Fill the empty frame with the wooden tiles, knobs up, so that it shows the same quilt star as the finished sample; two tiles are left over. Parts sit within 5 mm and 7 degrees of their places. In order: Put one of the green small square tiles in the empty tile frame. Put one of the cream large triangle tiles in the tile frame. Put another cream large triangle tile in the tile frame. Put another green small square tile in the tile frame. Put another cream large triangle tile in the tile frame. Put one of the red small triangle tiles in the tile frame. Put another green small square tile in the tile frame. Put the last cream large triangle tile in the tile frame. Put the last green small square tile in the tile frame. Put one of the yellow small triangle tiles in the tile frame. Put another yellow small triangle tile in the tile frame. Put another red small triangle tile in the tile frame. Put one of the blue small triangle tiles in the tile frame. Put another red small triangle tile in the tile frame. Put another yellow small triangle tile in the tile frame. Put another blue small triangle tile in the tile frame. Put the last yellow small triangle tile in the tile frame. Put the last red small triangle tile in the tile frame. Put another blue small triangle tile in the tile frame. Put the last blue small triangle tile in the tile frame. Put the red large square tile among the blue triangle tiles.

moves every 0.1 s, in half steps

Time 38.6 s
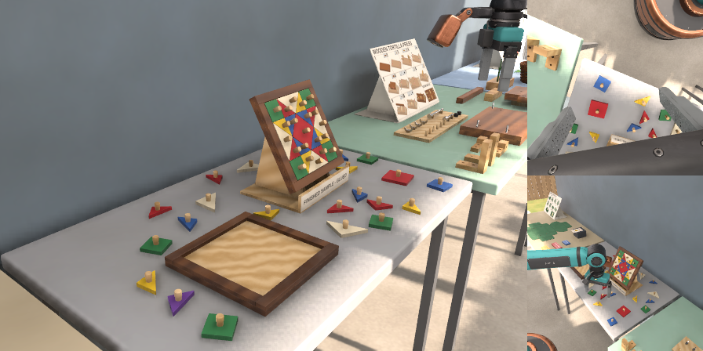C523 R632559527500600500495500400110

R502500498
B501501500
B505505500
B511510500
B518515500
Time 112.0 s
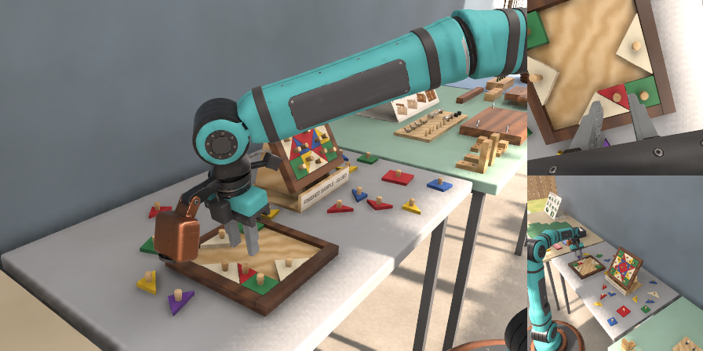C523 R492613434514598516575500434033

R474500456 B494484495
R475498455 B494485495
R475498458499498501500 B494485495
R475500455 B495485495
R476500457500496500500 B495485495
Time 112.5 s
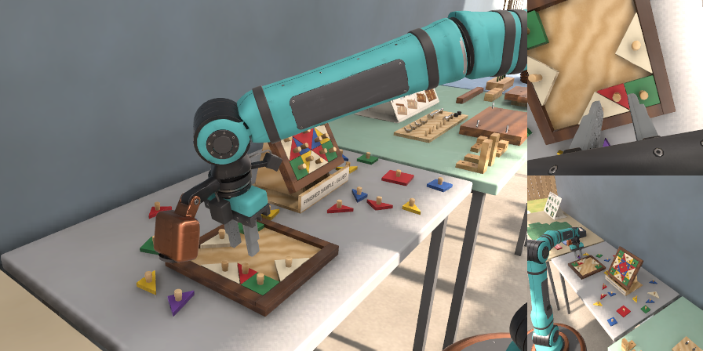C523 R492613434514598516575500434033

R476498459 B495486495
R476500459 B495486495
R476500459500498500500 B495486495
R476500459 B495486496
R476498459499498501500 B495486496
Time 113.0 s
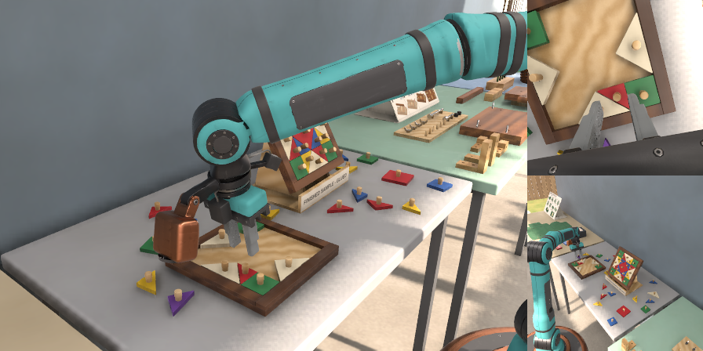C523 R491613433514598516575500434033

R478500461 B495486495
R477500464500498500500 B495487495
R479500465500496500500 B495488496
R480500464 B495488496
R480500464 B495487496
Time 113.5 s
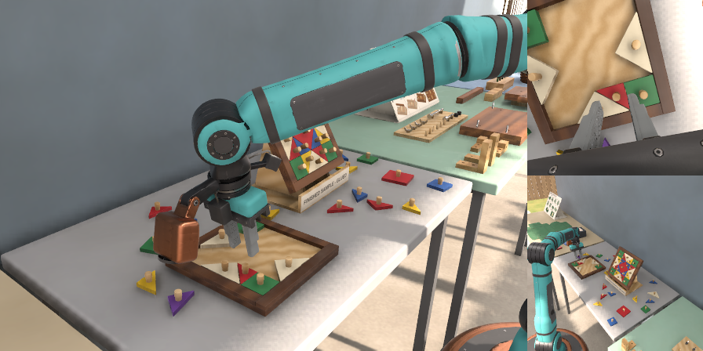C523 R492613433514598516575500434033

R479498465 B496487496
R480498467500498500500 B496488496
R480498467 B496489496
R483498467 B495489496
R482500468499498501500 B496489496
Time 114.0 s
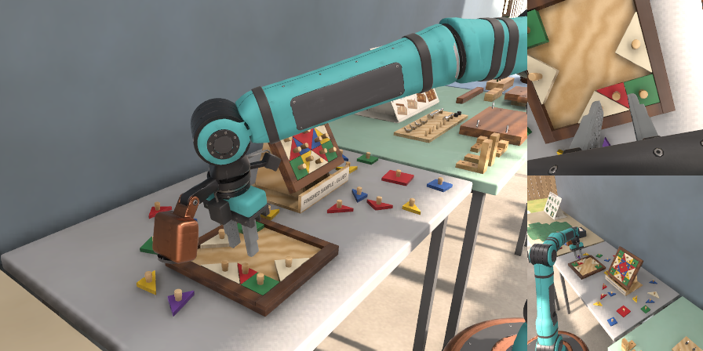C523 R491613433514598516575500434033

R483500470 B496489496
R483500470 B496490497
R484498471500498500500 B496490497
R484498471 B497490497
R484500474500498500500 B497490496
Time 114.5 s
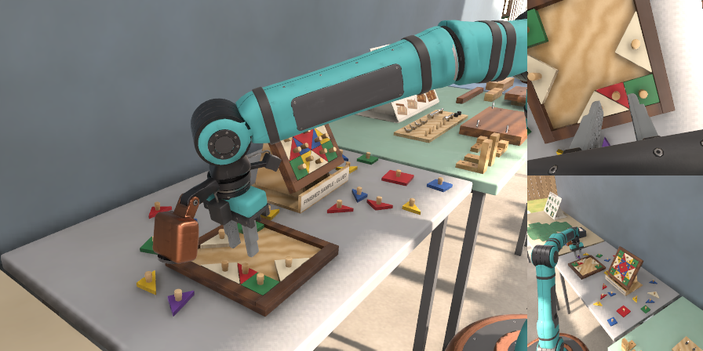C523 R491613433514598516575500434033

R484500474 B496491497
R487498474 B496491497
R488498475500498500500 B497491497
R487498477 B497491497
R487500477 B497492497
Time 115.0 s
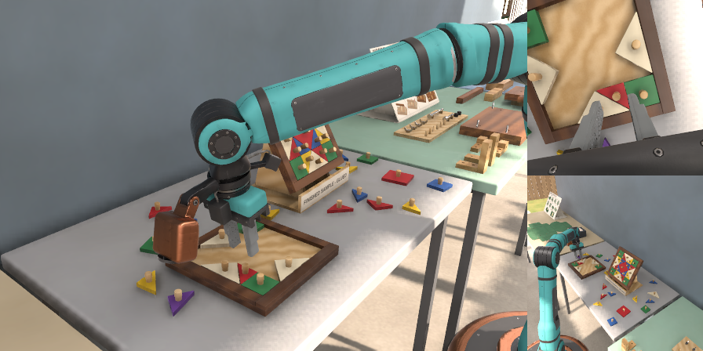C523 R491613433514598516575500434033

R487500477 B497493498
R490500480500498500500 B498493498
R490498480 B498493498
R491498481 B497493497
R491498481 B497493497
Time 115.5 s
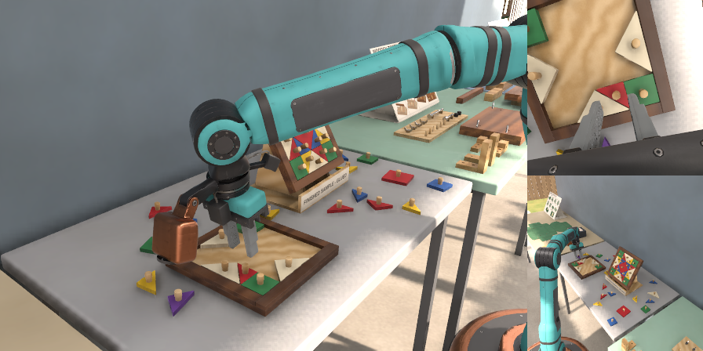C523 R491613433514598516575500434033

R491498481 B498494498
R491500484499498501500 B498494498
R492500486 B498495498
R493498487 B498495498
R494498487 B498495499
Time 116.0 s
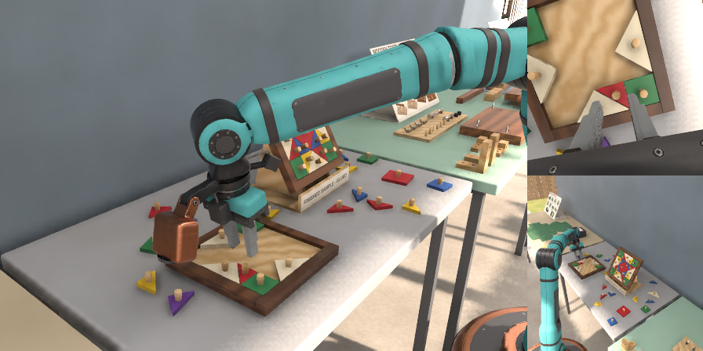C523 R491613433514598515575500434033

R494498487 B498495499
R495498488 B499496499
R496498490 B499497499
R496500490 B499497499
R498498491 B499497499
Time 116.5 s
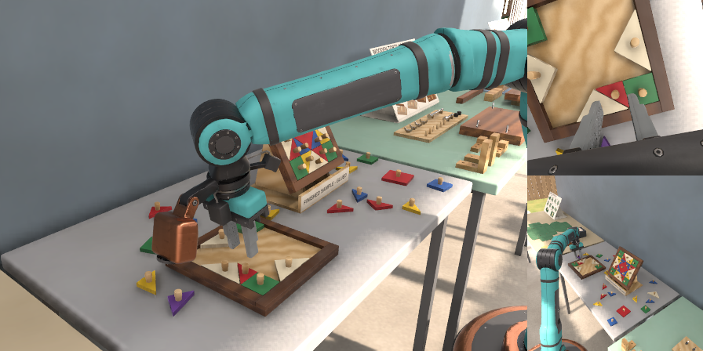C523 R491613433514598515575500434033

R498498491 B499497499
R496498493500498500500 B499497499
hold
R499500496 B499498499
hold
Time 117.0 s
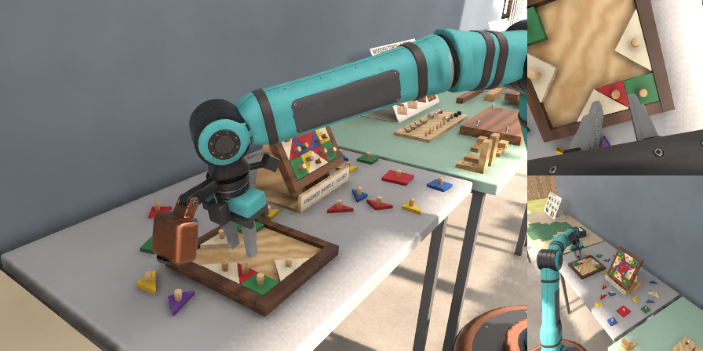C523 R491614433514598516575500434033

R500498497
R500498497
hold
hold
hold
R493498507
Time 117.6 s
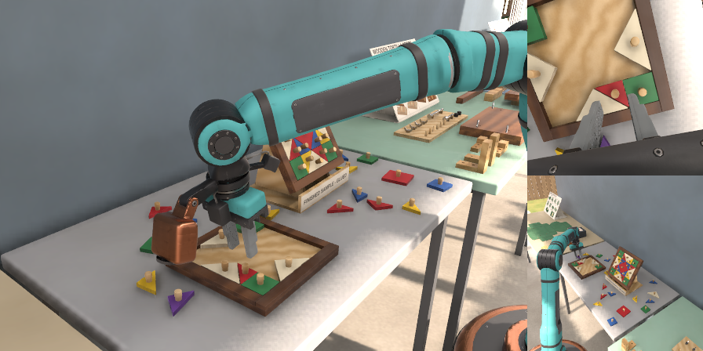C523 R491613432514598516575500434033

R482498513499502501500
R462498529496504504500
R441498543494506505500
R418498559491508508500
R401500570490508510500
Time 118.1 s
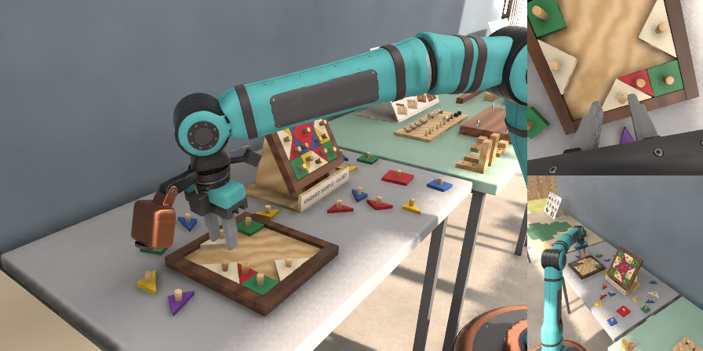C523 R480613440511599511573499432033

R391504577488508511500
R386510581490510513500
R385518580490510513500
R389526579492510511500
R398532572492508512500
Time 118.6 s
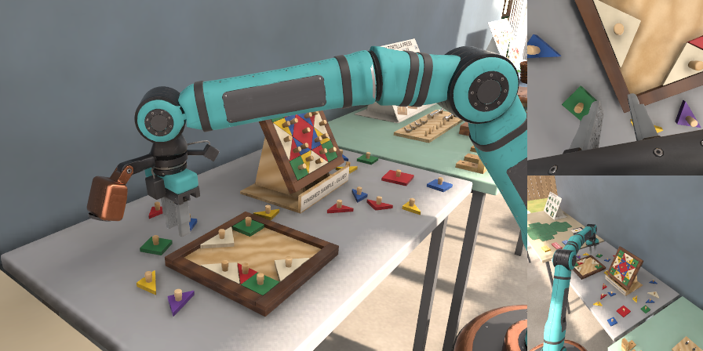C523 R456616456504600503568499427033

R412534563493506510500
R437528545493506507500
R458520532
R478512515
R491504508500500503500
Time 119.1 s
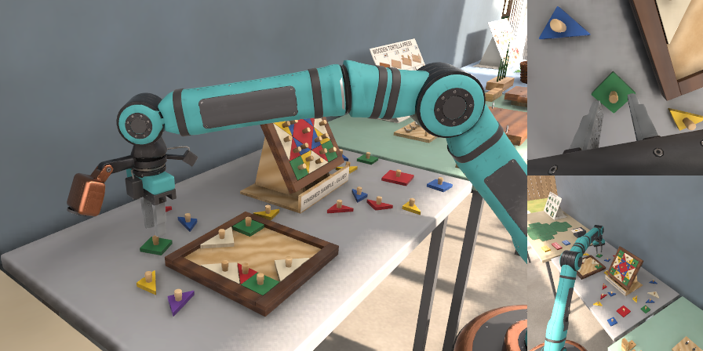C523 R445622464501600500566499425033

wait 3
R503500500
hold
hold
R504498501
hold
hold
R503498503
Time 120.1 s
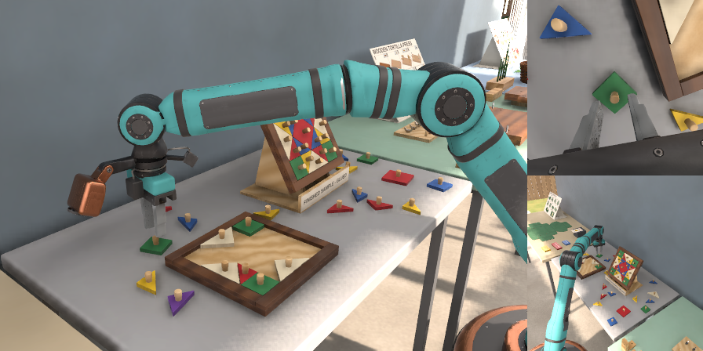C523 R445622464500600500566500425033

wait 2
R502510501
R500522500
R500532500
R500532500
R502524501
